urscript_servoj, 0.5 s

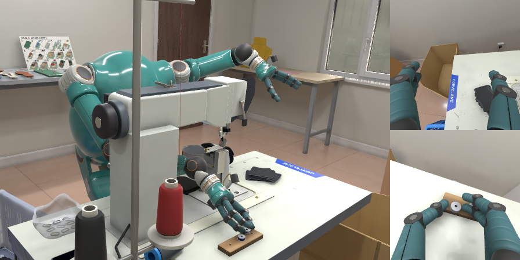R joints 74 12 -16 53 -7 -39 105, 816 -79 32, 89 8 -45, 23 -92 30, 24, tips 0 -20 145, 12 21 147, -12 21 146. L joints 83 104 -38 125 -121 74 -38, 563 393 330, 80 25 -55, 11 -96 -27, 126, tips 0 75 145, 12 -74 147, -12 -74 147. Torso joints 397. Base. Camera 1416 -832 586, -71 64 -29, 65 76 6
servoj([1.2930, 0.2053, -0.2870, 0.9279, -0.1288, -0.6795, 1.8388]) # right
rq_move(206) # right
set_thumb([0.000, -0.020, 0.145]) # right
set_index([0.012, 0.021, 0.147]) # right
set_middle([-0.012, 0.021, 0.146]) # right
servoj([1.4454, 1.8154, -0.6698, 2.1871, -2.1119, 1.2880, -0.6581]) # left
rq_move(0) # left
set_thumb([0.000, 0.075, 0.145]) # left
set_index([0.012, -0.074, 0.147]) # left
set_middle([-0.012, -0.074, 0.147]) # left
set_torso([0.397])
set_base([0.000, 0.000, 0.0000])

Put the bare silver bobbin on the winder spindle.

servoj([1.2968, 0.2014, -0.2859, 0.9153, -0.1370, -0.6860, 1.8441]) # right
rq_move(253) # right
set_thumb([0.000, -0.013, 0.144]) # right
set_index([0.012, 0.013, 0.146]) # right
set_middle([-0.012, 0.014, 0.146]) # right
servoj([1.4468, 1.8131, -0.6692, 2.1855, -2.1119, 1.2902, -0.6597]) # left
set_base([0.000, 0.000, 0.0005])
